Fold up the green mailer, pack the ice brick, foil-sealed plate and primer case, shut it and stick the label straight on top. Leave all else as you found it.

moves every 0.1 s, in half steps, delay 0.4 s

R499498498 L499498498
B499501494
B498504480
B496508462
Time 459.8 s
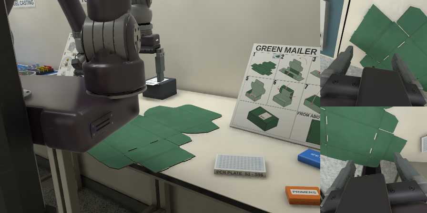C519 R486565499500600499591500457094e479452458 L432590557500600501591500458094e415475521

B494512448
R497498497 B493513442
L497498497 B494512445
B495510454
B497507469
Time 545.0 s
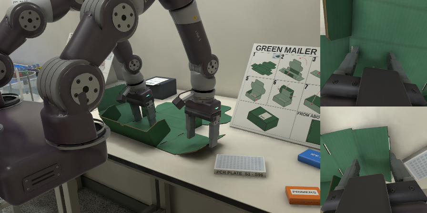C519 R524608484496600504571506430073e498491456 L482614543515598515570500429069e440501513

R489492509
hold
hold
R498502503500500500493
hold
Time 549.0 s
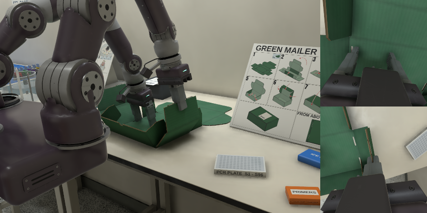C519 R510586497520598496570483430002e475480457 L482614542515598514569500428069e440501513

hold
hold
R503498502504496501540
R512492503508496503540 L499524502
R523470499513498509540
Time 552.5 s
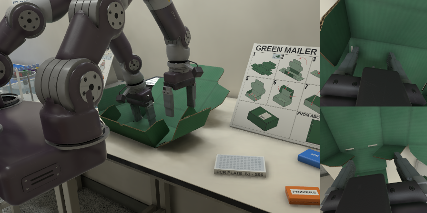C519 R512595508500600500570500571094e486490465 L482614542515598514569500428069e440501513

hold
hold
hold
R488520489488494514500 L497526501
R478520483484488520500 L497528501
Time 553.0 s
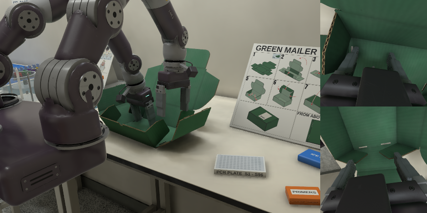C519 R505594503492599492571512569094e485489465 L482614542515598515569500428069e440501513

R476524481486490517500
R481528485
R488528489499498502500
R495526497506498495500
R502522501503498495500
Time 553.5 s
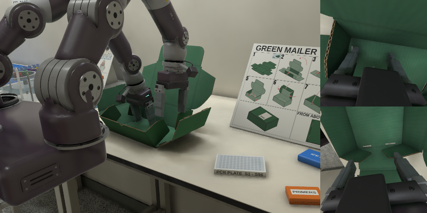C519 R503595500486598487567519572093e485490466 L482614542516598515569500428069e440501513

hold
hold
R505514506499502502493
R507512507501504498500
R507514507498504499493
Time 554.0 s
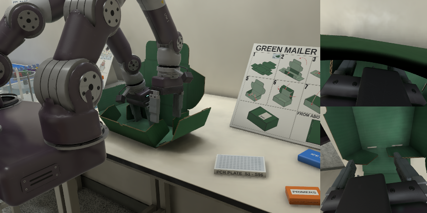C519 R500597498490599490567514573092e483488464 L482614542516598515569500428069e440501513

R507516507497502501493
R507518507497502501493
R507518507500504500493
R507518507502506497493
R507518507502506497493
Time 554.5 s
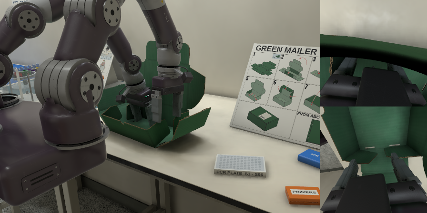C519 R501597499492599492569512572077e483489464 L482614542516598515569500428069e440501513

R505518506501504498493
R504518505501504498493
R505516503501502498493
R503514502498500499493
R502514501497500501493
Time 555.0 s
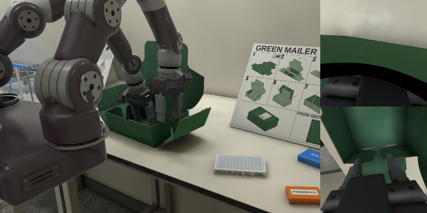C519 R502598500493600494571509570056e484489465 L482614542516598515569500428069e440501513

hold
R500512500
hold
hold
L496478499500496500500
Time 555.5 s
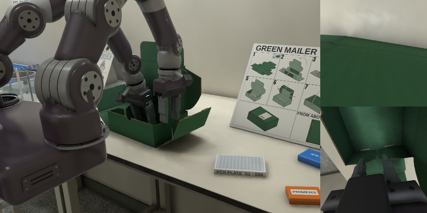C519 R503599501495600495572507569040e484489465 L482614542515598515569500428069e440501513

R500512500 L491426496502496497500
L481388496504496491500
L463384494502498489500
L451390498501498488500
L442400504499500487500
L424424519497500486500
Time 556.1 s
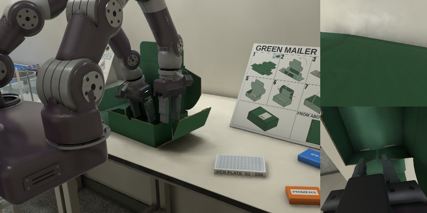C519 R503600501495600494572508569039e484489465 L480604542517597516570499429069e433490509

L407452533496498485500
L400474543494498484500
L396486550492498483500
L397494551491498482500
L404506548487498479500
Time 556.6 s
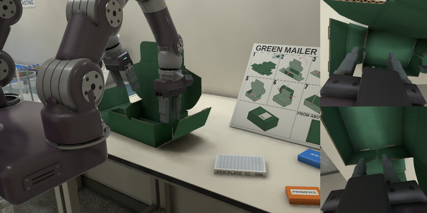C519 R503600501495600494572508569040e484489465 L464578544530594516570490430069e410474503

L429540541475498469500
L455576530464498461500
L484598513463498462500
L503600495469498467500
L508564488482500480500
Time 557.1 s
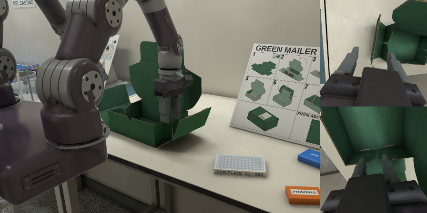C519 R503600501495600494572508569040e484489465 L437577558547588507567469433069e394477513

L503522492
L502502494500498500500
hold
L501498498
hold
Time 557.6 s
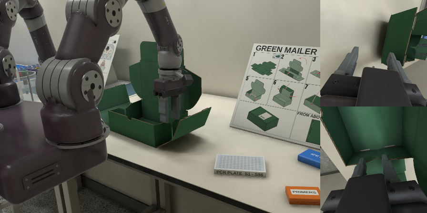C519 R503600502495600494572508569039e484489465 L434598560569571485554436446069e390497535

hold
hold
L501498496
hold
hold
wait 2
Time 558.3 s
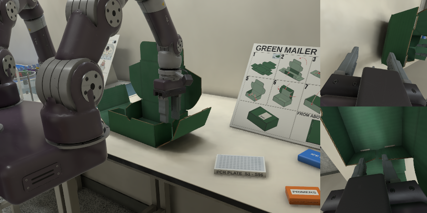C519 R503600501495600494572508569040e484489465 L434598559569571486555436446069e390497535

Re505508506 Le498506492
Re504506508 Le499512484
Re504506508 Le497514479
Re504506508 L501498498e497514479
Re502506508 L506498495500502500486e501512481
R499514497 L519500479499504502500e513504487
L533502467497504505500e524498490
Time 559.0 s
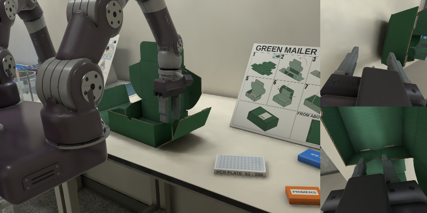C519 R503600501495600494572508569040e484489465 L434598559569571486555436446069e390499532

L541502458494506505500e528494488
L546500454494506505500e531494487
Re503506507 L546500454494506505500e533490486
L543498454494508505500
L541494458495508507500
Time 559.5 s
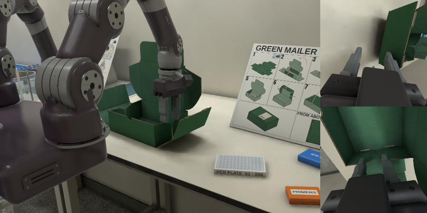C519 R503600502495600494572508569039e484489466 L439599555567572483554436446055e394500527

R498514496 L537492460497506508500
L534488465499506509500
L530488467504506512500
L530496467515506525500
L530508467527504535500
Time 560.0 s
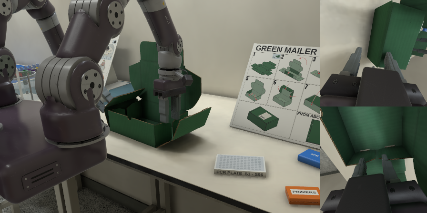C519 R503600502495600494572508569039e484489466 L451597543562574475555436446056e403496523

L520520477537502542500
L509532487541502543500
L503538495537500538500
L498538503533500530500
L493534510525500520500
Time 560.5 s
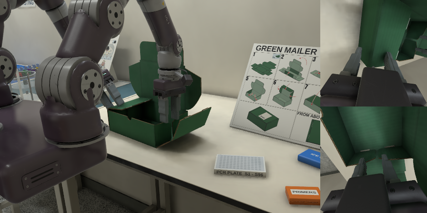C519 R503600502495600494572508569039e484489466 L459597535543589484564457436055e412489512

L490530510518500512500e534514504
L492520509512500508500
hold
hold
hold
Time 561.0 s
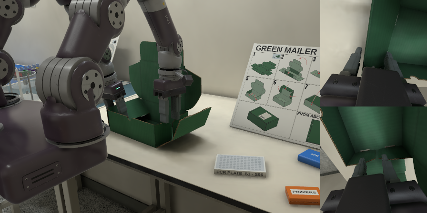C519 R503600502495600494572508569039e484489466 L459607535516598511571496429056e427489510

L495500507499500502460
L492500509497498501460
L492500504499498502471
R497508498500502500500
R497472501507512497500
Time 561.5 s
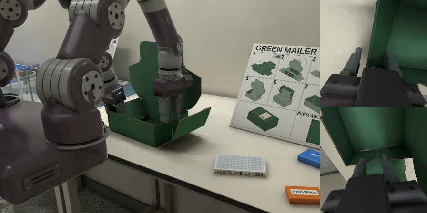C519 R503600502495600495572508569039e484489465 L458609536514598514571500429054e427490510

R492436509512524496500
R478440529512544501500
R461472546509560511500
R456492557509566516500 L498498503501500503494
R453498558508570517500
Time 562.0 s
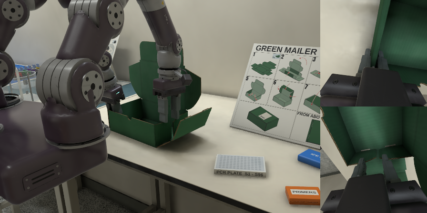C519 R503595502496600498576504565041e481484461 L457609537514598513571499430016e427489511

R453500558506570519500
R453500558508570520500 L498500499500500500500
R455500559509570518500
R458500554508564517500
R476500532505540511500
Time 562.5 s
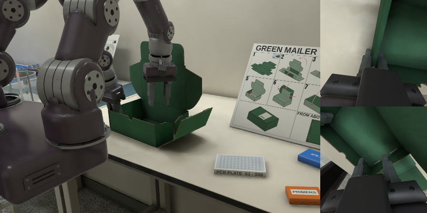C519 R492590515489599510599510512041e477485464 L457609537513598513571500430014e427489511

R492500512
R497500501
hold
hold
hold
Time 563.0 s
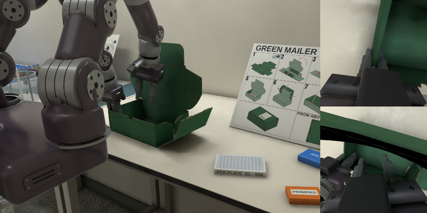C519 R483590528485596522590523464041e474486467 L457609537514598513571499430014e427489511

R499500497
R498500496
R498498496
hold
hold
R480498540500500510466
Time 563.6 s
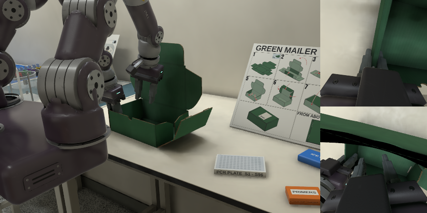C519 R483590528484596523590523464041e474486467 L457609537513598513571500430014e427489511

R458498580501500520500
R443508587501500516500
R440518570
R457524541
R481530514
R496532502 L499498497
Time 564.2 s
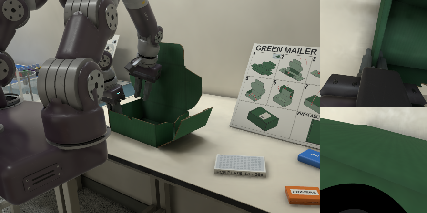C519 R477590539476595523588531464003e473494474 L457609537513598513571500430014e427489511

R499526502
R497520501 L501502498
R497524501 L498506499
R497528501 L498510499
R497530501 L498514499
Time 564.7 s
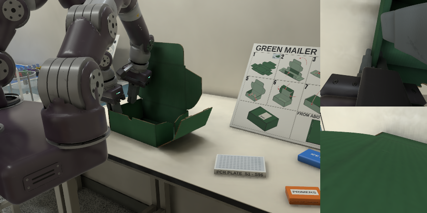C519 R470597547475594523588532464003e471500480 L457609537514598513571499430014e427489511

R496530502 L499516497
R496530502 L499518497
L501520498
L501522498
hold
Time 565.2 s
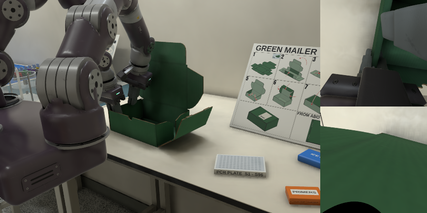C519 R470598547475594525588533465003e472501480 L457609537514598514572500430014e427490512

R496528502 L503514499
R497508501
R502486494
R520466475
R543454452499500497500
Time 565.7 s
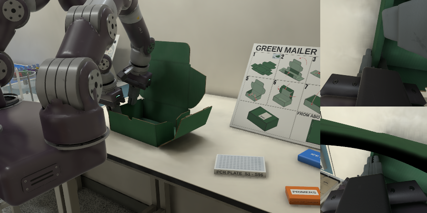C519 R470598547475594525588533465003e472501480 L457611537514598514572499430014e428492512

R561464418498502489500
R567476398498502482500
R543488430499500487500
R516496472499500494500
L498506499
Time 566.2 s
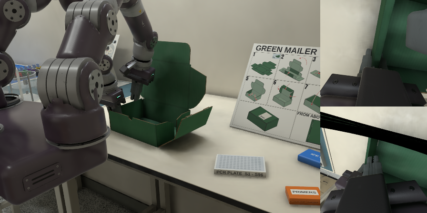C519 R476591539477594524588531464003e474491472 L457612537513598513571500430013e428492512

R498500499
R498498499498500499500
hold
R485500521501500506500
R464502560502498516500
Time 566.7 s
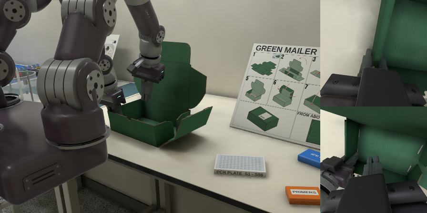C519 R484589528484596524590524463003e475486466 L457612537513598513571500430013e428492512

R446506582500498517500
R436514580
R447522556
R471530529502500501500
R489532509
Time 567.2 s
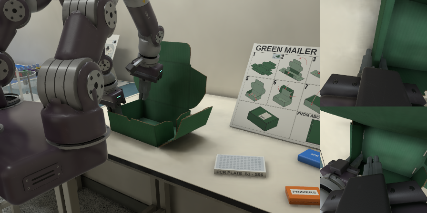C519 R479590536478595523588530464003e474492473 L457612537513598513571500430013e428492512

R497530501
R499522502 L498508499
R497522501
R497526501 L498512499
R497528501
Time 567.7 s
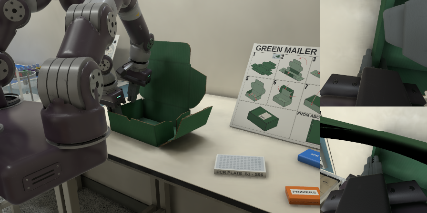C519 R470597546475594523588532464003e471500480 L457612537513598513571500430013e428492512

R496530502 L498512499
hold
hold
hold
hold
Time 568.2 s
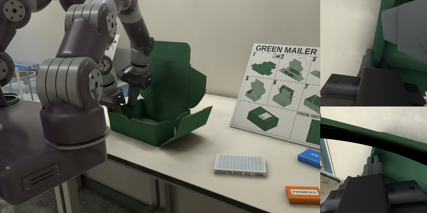C519 R470598547475594524588533464004e471501480 L457612537514598514571500430013e429493513

hold
R497532501
R500534500
R500538500
R498538499
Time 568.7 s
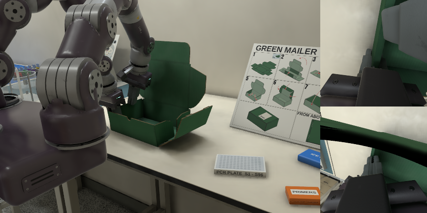C519 R470598547475594524588533464004e471501480 L457613537514598513571499430013e429493513

R498540499
hold
hold
hold
R498538499
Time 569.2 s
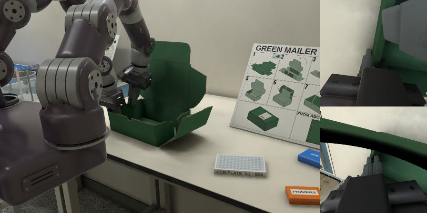C519 R470598546474593525587533465005e472501480 L457613537514598514572500430013e429493513

hold
hold
hold
hold
hold
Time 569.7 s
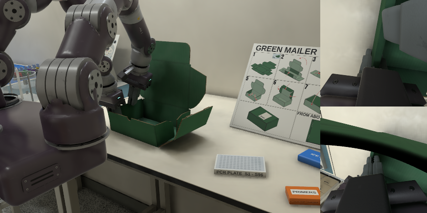C519 R470598546474593525587534465005e472501480 L457613537514598514572500430013e429493513

hold
hold
hold
hold
hold
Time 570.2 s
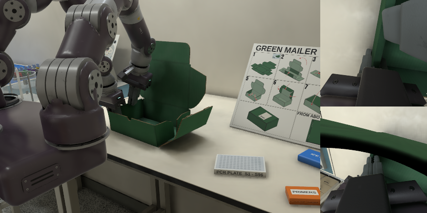C519 R470598546474593525587534465005e472501480 L457613537514598514572500430013e429493513

R498538499 L500506500
L500508500
R498540499 L500510500
hold
hold
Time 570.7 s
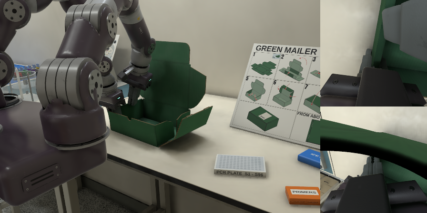C519 R470598546474593525587534465005e472501480 L457613537514598514572500430013e429493513

hold
L500508500
hold
hold
R498524499
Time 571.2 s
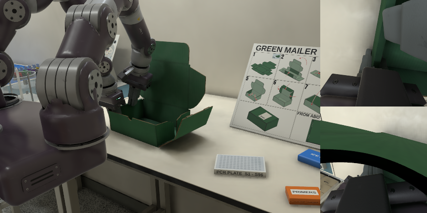C519 R470599546474593525587534465005e472501480 L457614537514598514572500430014e429494513

R499510497
R499494497
R505476493
R521460476
R540460452499500497500
R560468420500500490500
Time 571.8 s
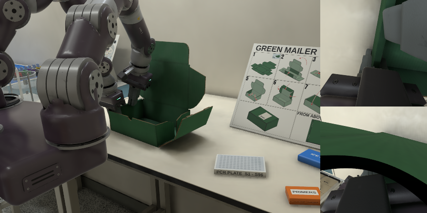C519 R470598546475594524588533464003e471501480 L457614537514598514571500430013e428493512

R568480401498502482500
R543490430499502484500
R512496475
hold
hold
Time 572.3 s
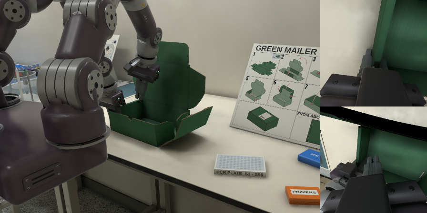C519 R482589531482595524589526463003e475488468 L457614537514598513571500430013e429493512

hold
hold
R531486461503510495540
R565470423507522493540
R576462409510526492540
R575464411508526491521
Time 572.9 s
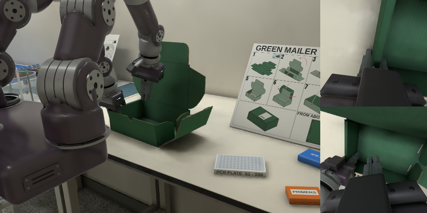C519 R484589528485596523590523463003e475486466 L457614537514598513572500430013e429493512

R574468410508526491500
R571474406508526491500
R567486398509524494500
R561500394511520495500e507486440
R558510394511518495500e513494449
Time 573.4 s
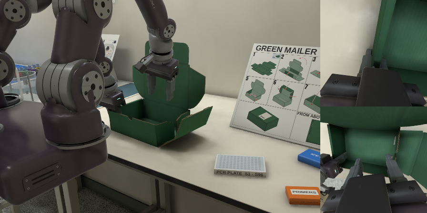C519 R501581508496594533582522447056e477475446 L457614537513598513571500430013e429493513

R556518393511518498500
R550540408519514511500
R542564432531510526500
R525590466540506537500
R505596493542502538500
